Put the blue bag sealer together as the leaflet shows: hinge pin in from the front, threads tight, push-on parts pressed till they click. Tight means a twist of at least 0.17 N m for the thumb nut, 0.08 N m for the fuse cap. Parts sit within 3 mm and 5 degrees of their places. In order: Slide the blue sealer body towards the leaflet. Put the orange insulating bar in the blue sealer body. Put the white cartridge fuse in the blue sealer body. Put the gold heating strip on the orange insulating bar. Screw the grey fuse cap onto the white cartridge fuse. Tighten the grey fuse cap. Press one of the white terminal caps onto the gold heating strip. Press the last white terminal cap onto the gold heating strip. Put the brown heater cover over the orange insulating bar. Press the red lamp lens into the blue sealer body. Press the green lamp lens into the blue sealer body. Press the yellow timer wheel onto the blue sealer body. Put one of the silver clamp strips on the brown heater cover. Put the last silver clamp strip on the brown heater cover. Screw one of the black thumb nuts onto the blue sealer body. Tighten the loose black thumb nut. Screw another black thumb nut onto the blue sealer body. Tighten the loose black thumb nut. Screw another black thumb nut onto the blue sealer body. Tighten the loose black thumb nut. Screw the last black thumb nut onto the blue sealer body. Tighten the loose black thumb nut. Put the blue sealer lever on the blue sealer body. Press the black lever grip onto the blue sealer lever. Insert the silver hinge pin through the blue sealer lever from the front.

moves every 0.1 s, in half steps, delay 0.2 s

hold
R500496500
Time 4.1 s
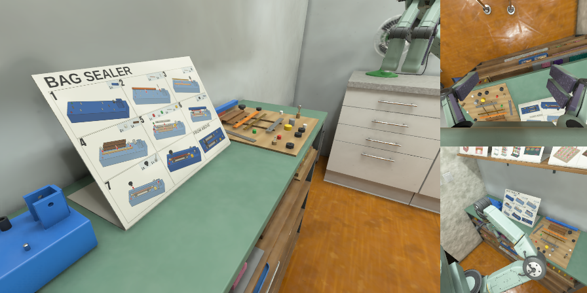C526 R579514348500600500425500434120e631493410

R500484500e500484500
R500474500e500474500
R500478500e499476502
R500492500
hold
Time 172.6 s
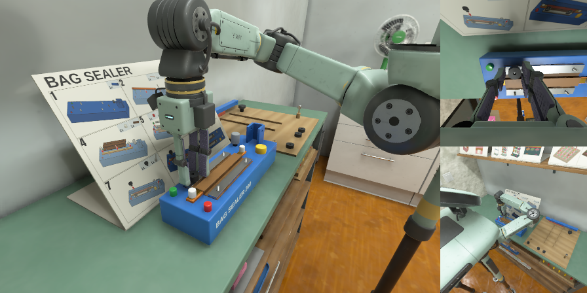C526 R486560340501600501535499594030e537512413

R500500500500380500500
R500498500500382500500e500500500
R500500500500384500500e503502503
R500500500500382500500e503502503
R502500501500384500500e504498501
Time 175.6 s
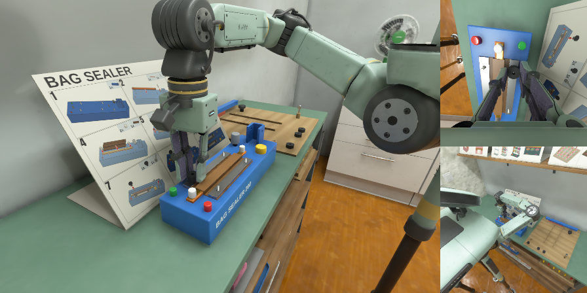C526 R486560340500600501421499562022e541501411

R499500498499618502500e499498498
R499500498500618500500e498504501
R497500497500620500500e499496498
R497500497500620500500e496506501
R496500499500618500500e500498500
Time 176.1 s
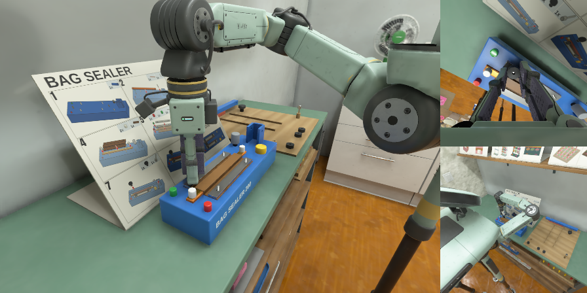C526 R486560340501600501517499599022e541500411

R496500499500618500500e498506501
R496500499500618500500e500498500
R496500499502618501500e498504501
R498500499502620501500
R498500501500610500500e510474493
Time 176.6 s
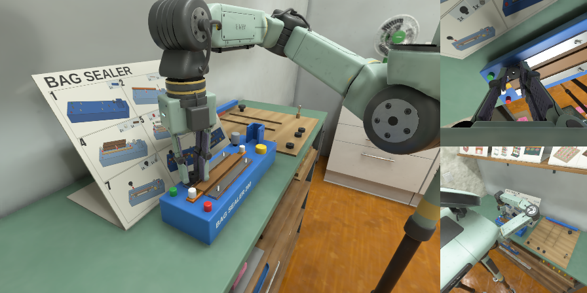C526 R486560340501600500594499533022e541501411

R498500501500570500500
R498500499500526500510
R498500499500504500508
hold
hold
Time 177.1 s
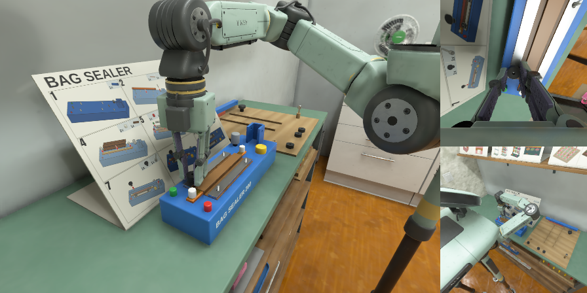C526 R486560340501600499595499470025e542497410

R500500500500492500500
R500500500500452500500
R500500500500408500500
R500500500499386502500
R501502498500384500500e481550509
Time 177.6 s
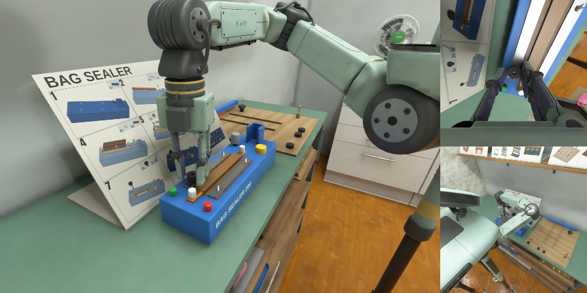C526 R485560340501600500600499493030e541500411

R502502499502380501500
R501500498500382500500
R502500501500382500500
R500500500500382500500e494514500
R500500500500384500500
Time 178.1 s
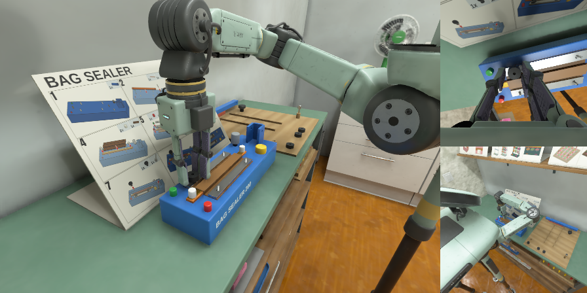C526 R486560340501600500554499584030e537512413

R502500501500382500500e498506499
R502502501500384500500e504496501
R500500500500382500500
R500498500500382500500e504494501
R500500500500382500500
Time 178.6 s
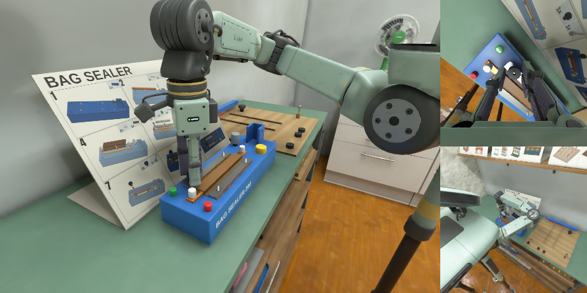C526 R486560340500600501453499588030e537513413

R501500502500382500500e505502504
R500500500500382500500e505500504
R499500502500384500500
R500500500500382500500e502498501
R498502501500380500500e500502500
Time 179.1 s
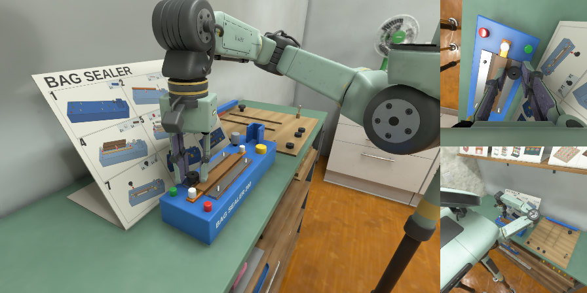C526 R486560340499600500400499501030e537514413

R499500502500382500500e504496501
R500500500500382500500e502498501
R500500500500392500486
R500500500500430500500
R498500499500474500500
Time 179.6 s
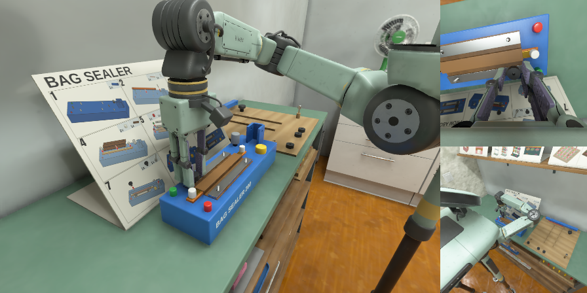C526 R486560340499600499451499413030e537515413

hold
hold
hold
R500500500500500500492
hold
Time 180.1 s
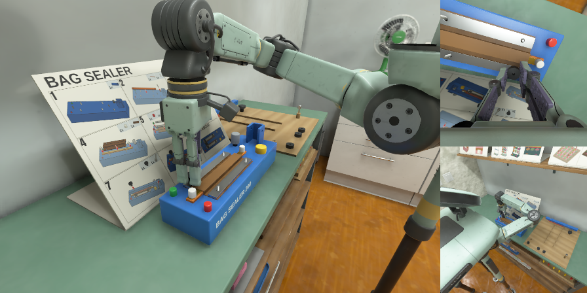C526 R486560340500600499471499404022e537516413

hold
hold
hold
R500500500500548500500
R500500500500596500500
R500500500500616500500
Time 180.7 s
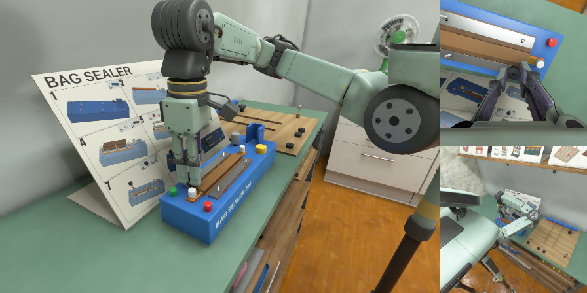C526 R486560340500600499468499405022e537515413

R500500500500616500500
R502500501500618500500
R502500501500616500500
R502500499500618500500e510464493
R501500498500618500500e502484494
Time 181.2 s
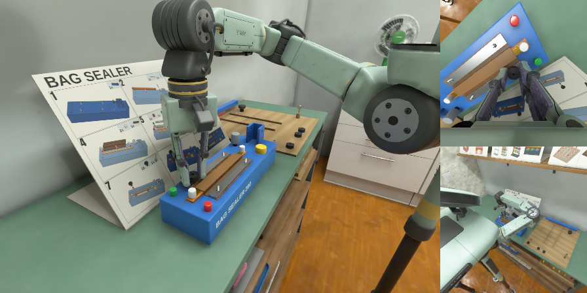C526 R486560340499600500402499481022e541503412

R501500498500618500500e499496498
R501500498500618500500e498500499
R501500498500620500500e496500499
R501500498500618500500e498500499
R501500498500618500500e497500497
